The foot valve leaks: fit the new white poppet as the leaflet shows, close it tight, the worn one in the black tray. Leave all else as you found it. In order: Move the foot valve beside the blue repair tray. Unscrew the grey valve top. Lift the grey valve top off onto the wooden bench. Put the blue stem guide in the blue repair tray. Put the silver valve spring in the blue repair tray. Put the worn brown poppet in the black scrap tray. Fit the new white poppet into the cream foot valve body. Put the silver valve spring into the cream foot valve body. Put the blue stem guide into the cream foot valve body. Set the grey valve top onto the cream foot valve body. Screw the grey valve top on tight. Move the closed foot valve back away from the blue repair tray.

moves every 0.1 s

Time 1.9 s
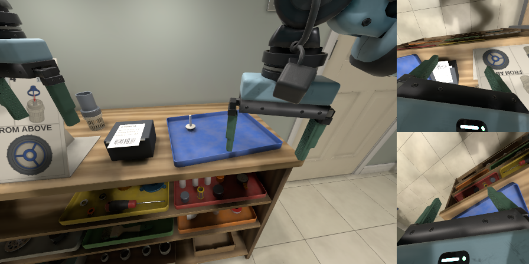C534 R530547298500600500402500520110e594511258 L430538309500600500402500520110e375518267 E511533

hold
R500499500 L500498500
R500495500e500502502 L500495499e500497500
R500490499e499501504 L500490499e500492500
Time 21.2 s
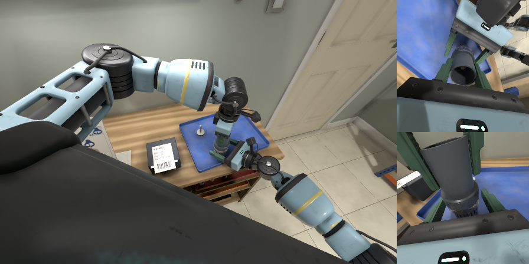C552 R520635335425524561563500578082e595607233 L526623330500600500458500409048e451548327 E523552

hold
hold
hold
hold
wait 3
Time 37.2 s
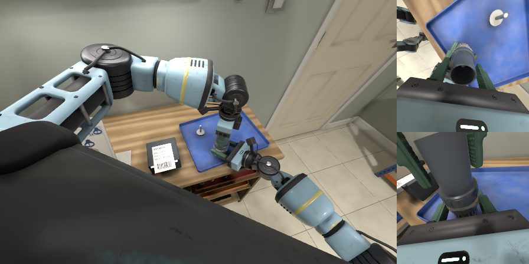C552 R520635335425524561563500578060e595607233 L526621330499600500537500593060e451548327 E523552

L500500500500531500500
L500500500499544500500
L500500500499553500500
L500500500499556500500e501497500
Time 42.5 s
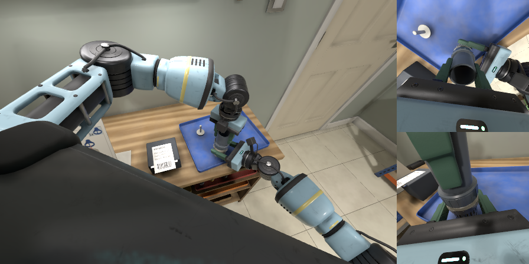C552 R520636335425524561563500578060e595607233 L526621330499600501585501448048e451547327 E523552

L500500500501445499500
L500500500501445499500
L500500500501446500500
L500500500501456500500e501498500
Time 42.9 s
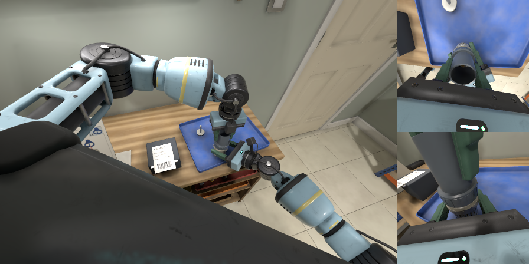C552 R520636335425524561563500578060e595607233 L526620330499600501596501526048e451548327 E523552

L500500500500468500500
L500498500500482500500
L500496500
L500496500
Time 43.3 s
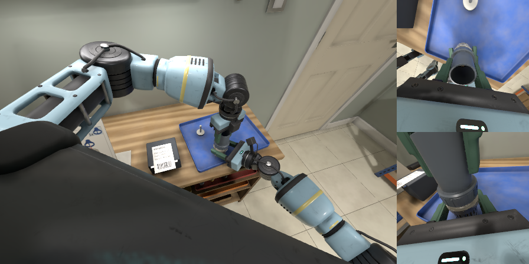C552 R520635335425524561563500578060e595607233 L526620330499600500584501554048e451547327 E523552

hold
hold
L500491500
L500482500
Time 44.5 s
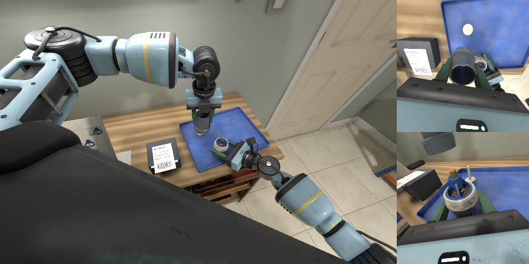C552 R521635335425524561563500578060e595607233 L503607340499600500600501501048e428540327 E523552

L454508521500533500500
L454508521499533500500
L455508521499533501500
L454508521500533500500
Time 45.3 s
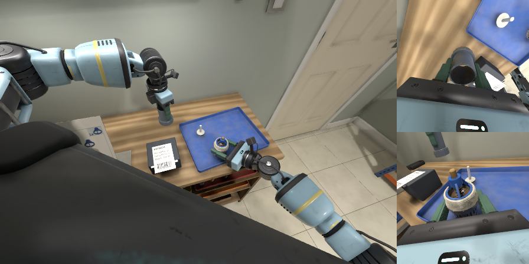C552 R521635335425524561563500578060e595607233 L466616358499600500560501420048e401545318 E523552

L489543505500509501500
L497542502
L500534500
L500523500
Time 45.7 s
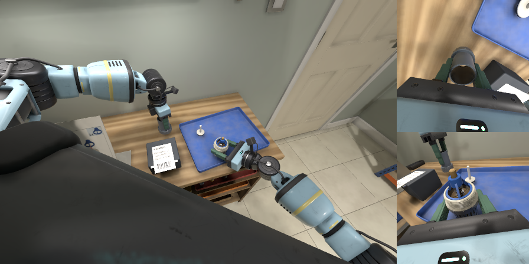C552 R520636335425524561563500578060e595607233 L462634359499600500553501415048e403552318 E523552

L500516500
L500511500
L500506500
hold
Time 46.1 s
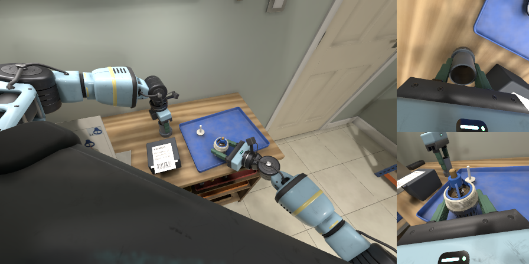C552 R520636335425524561563500578060e595607233 L462639359499600500553501415048e404554319 E523552

hold
L500500500500500500520
hold
hold
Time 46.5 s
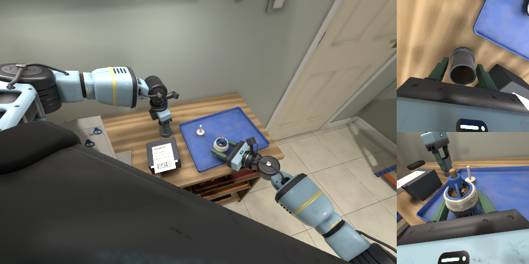C552 R520636335425524561563500578060e595607233 L462639359499600500553501415068e404554319 E523552

hold
L500498500
L500490500
L501480499
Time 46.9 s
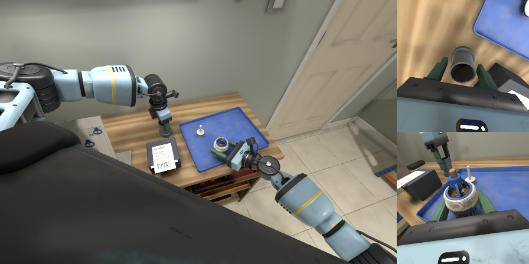C552 R520636335425524561563500578060e595607233 L462636360499600500553501415068e403553319 E523552

L504467498e495483499
L510462495500500500493
L524470489
L539484482500500500495
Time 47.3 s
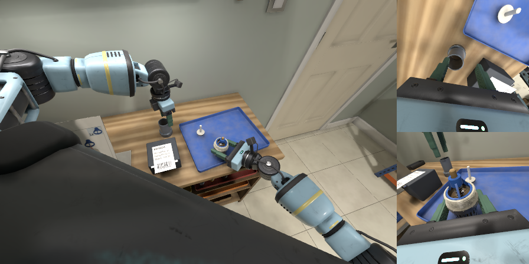C552 R520635335425524561563500578060e595607233 L470623356499600501553501415056e404547319 E523552

L546493479
L548493478500500500494
L548493478e535496512
L548494478500501500494e537495511
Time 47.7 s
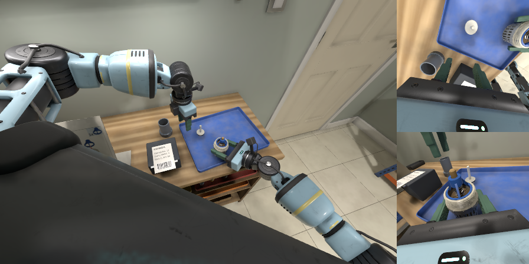C552 R520635335425524561563500578060e595607233 L490620346499600501553501415044e416546324 E523552

L547494479e538497509
L547493478500500500495e539499507
L547493479e541498505
R500500500 L547494478499500500495
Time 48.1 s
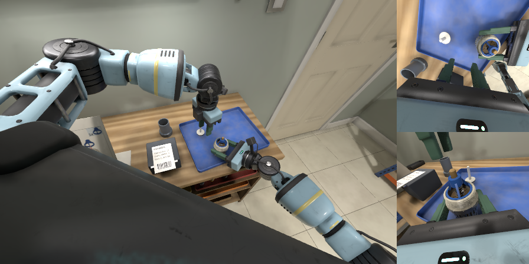C552 R520635335425524561563500578060e595607233 L511617337499600501553501415034e434545327 E523552

L545494479
L542498481
L528509488
L512518494
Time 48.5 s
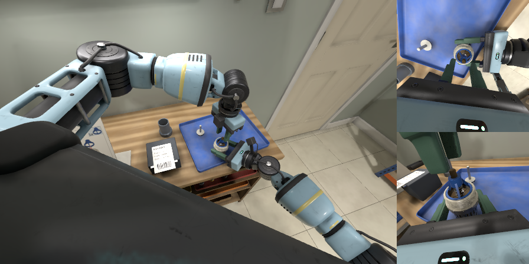C552 R520635335425524561563500578060e595607233 L525618330499600500553501415034e449547327 E523552

L503519499
L500515500
L500508500
hold
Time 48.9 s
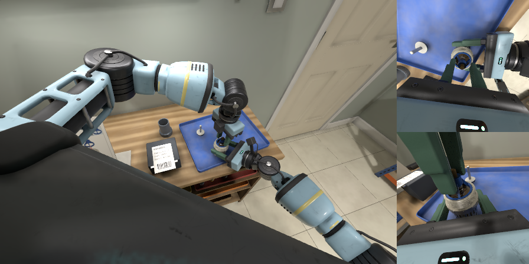C552 R520635335425524561563500578060e595607233 L526623329499600500553500415034e451550326 E523552

hold
L499500500501500500481
hold
L500500500500500500500
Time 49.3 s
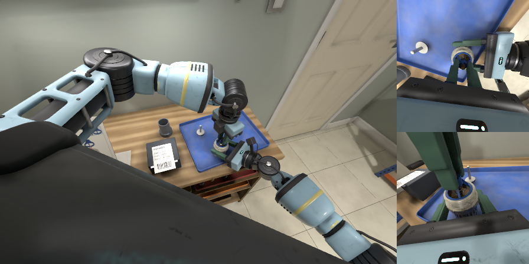C552 R521635335425524561563500578060e595607233 L526623330499600501553501415019e451550327 E523552

hold
hold
hold
L500493500
L500483500
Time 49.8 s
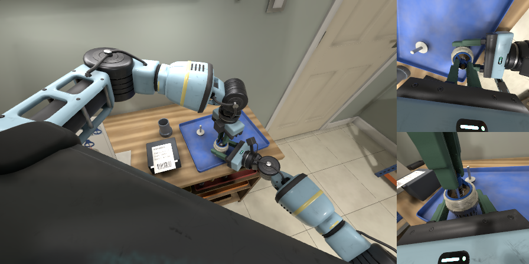C552 R520635335425524561563500578060e595607233 L526622329499600500553501415018e451549327 E523552

L500472501
L500467503
L499475518
L497488535
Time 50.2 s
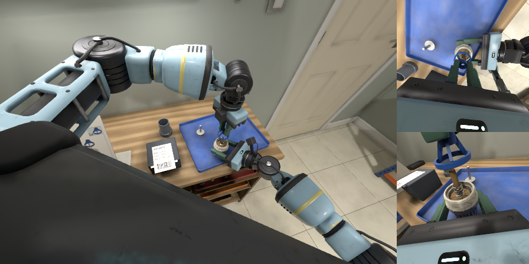C552 R520635335425524561563500578060e595607233 L526611333499600501553501415018e450544327 E523552

L496501546
L496509549
L496514549
L496517546
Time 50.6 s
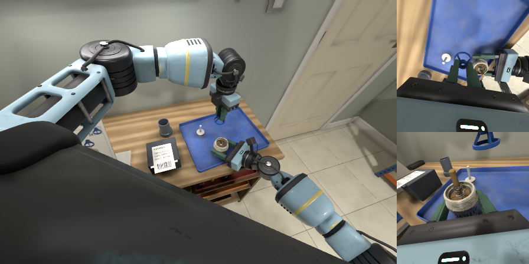C552 R520635335425524561563500578060e595607233 L524613353499600500553501415018e453547326 E523552

L497528537
L498539525
L499545513501500499500
L500544505
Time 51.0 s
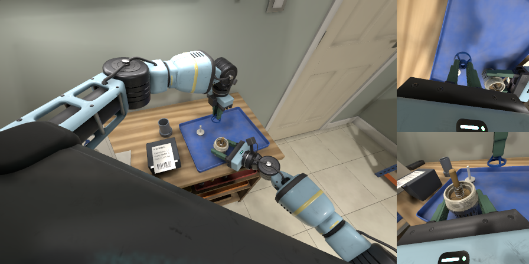C552 R520635335425524561563500578060e595607233 L523628365499600500553501415018e460555324 E523552

L500536501
L500524500
L500516500
L500512499
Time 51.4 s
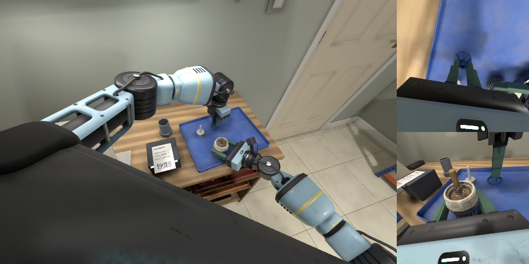C552 R520635335425524561563500578060e595607233 L523640365499600501553501415018e463562322 E523552

L500506500
hold
hold
hold
L500500500500500500511
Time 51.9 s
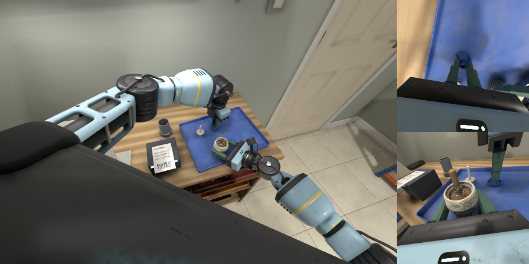C552 R520635335425524561563500578060e595607233 L523642365499600501553501415018e463563322 E523552

hold
hold
hold
L500495499
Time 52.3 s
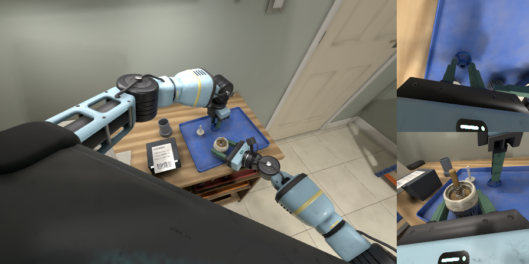C552 R520635335425524561563500578060e595607233 L523641365499600501553501415029e463563322 E523552

L500485498
L501474490e489481506
L502468476e481475508
L503466464e478476508
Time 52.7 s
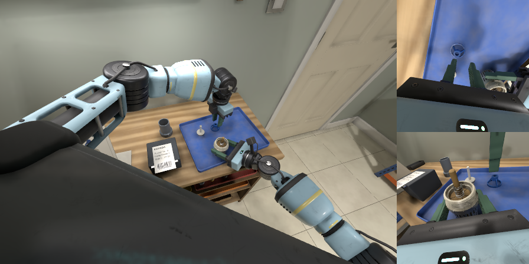C552 R521636335425524561563500578060e595607233 L524630359500600501553501415029e458556325 E523552

L503468458499500501500
L504468457
L504470454
L503481456
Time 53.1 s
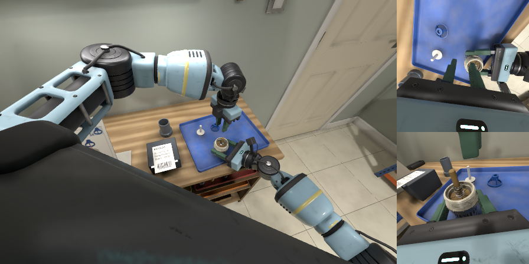C552 R521636335425524561563500578060e595607233 L525618342499600501553501415029e451548327 E523552

L503498461
L502514472
L501524487
L500526497
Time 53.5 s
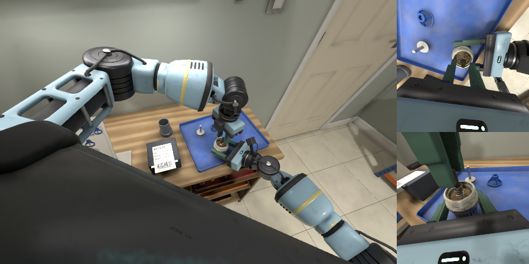C552 R521636335425524561563500578060e595607233 L526624330499600500553501415029e450549327 E523552

L500520500
L500512500
hold
hold
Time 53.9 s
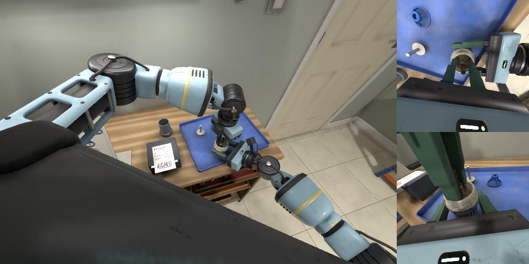C552 R521636335425524561563500578060e595607233 L526628330499600500553501415029e451553326 E523552

L500500500500500500483
hold
hold
hold
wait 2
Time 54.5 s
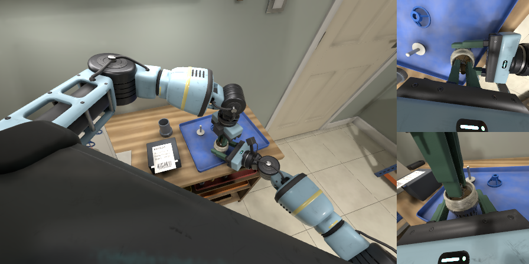C552 R521636335425524561563500578060e595607233 L526628330499600500553501415015e451553326 E523552

L500492500
L500482500
L501470500
L502465502
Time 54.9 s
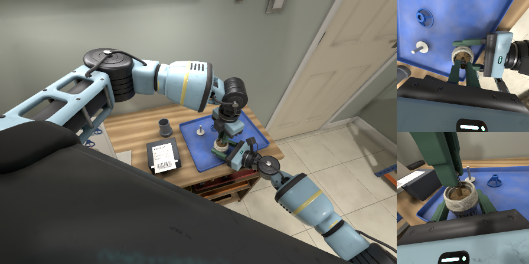C552 R521636335425524561563500578060e595607233 L526621330499600500553500415015e450549327 E523552

L508476517
L515492532
L519506542
L521514544
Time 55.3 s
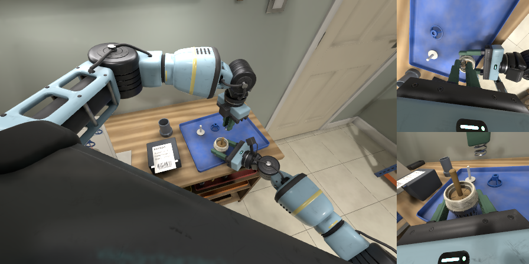C552 R521636335425524561563500578060e595607233 L531616342499600500553501415015e457548326 E523552

L518526538
L514536529
L507545517
L503546506
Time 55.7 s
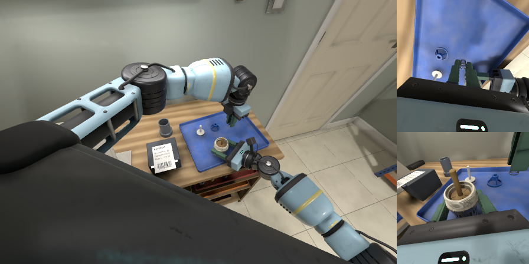C552 R521636335425524561563500578060e595607233 L537630354499600499553500415015e470557321 E523552

L500539501
L500528500
L500518500
L500513499
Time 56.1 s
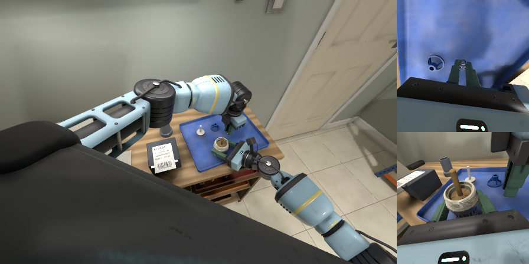C552 R521636335425524561563500578060e595607233 L537643354499600500553501415015e474564318 E523552

L500506500
L500502500
hold
hold
L500500500500500500510
